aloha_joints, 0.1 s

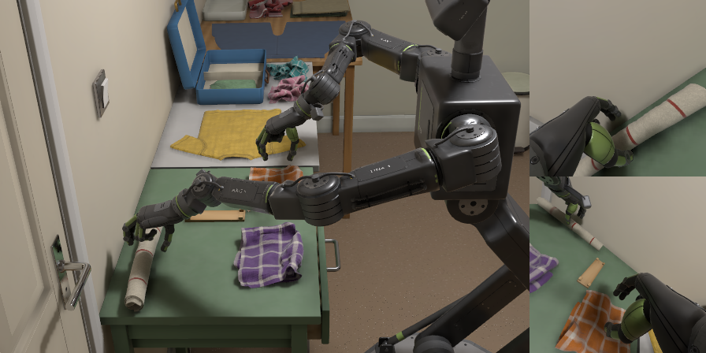R joints 92 59 -100 132 42 -74 83, 448 -192 924, 10 0 -100, 100 0 10, 50, tips 15 14 124, 24 79 126, 7 79 126, -10 40 66, -21 39 59. L joints 76 11 -90 45 34 -39 62, 755 103 850, 31 0 -95, -95 0 -31, 64, tips 15 -7 125, 23 -87 126, 6 -86 125, -10 -40 66, -21 -39 59. Torso joints 385. Base. Camera 398 1498 1828, 4 -87 -50, -100 -3 -3
[1.325, 0.200, -1.564, 0.784, 0.602, -0.685, 1.074, 0.67, 0.015, -0.007, 0.125, 0.023, -0.087, 0.126, 0.006, -0.086, 0.125, -0.010, -0.040, 0.066, -0.021, -0.039, 0.059, 1.609, 1.022, -1.749, 2.307, 0.741, -1.292, 1.442, 0.52, 0.015, 0.014, 0.124, 0.024, 0.079, 0.126, 0.007, 0.079, 0.126, -0.010, 0.040, 0.066, -0.021, 0.039, 0.059, 0.385, 0.000, 0.000, 0.000]

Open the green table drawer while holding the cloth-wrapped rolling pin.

[1.305, 0.172, -1.562, 0.722, 0.598, -0.647, 1.063, 0.67, 0.015, -0.007, 0.125, 0.023, -0.087, 0.126, 0.006, -0.086, 0.125, -0.010, -0.040, 0.066, -0.021, -0.039, 0.059, 1.609, 1.022, -1.748, 2.307, 0.742, -1.292, 1.442, 0.52, 0.015, 0.014, 0.124, 0.024, 0.079, 0.126, 0.007, 0.080, 0.126, -0.010, 0.040, 0.066, -0.021, 0.039, 0.060, 0.385, 0.000, 0.000, 0.000]
